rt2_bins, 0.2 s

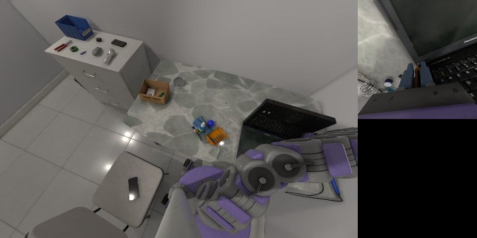R 600 -344 59, 22 4 -98, 4 100 5, 19. Base. Camera 22 174 796, 38 24 -89, 54 -84 0

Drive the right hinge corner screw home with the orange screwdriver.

0 128 130 129 141 130 74 255 128 128 128
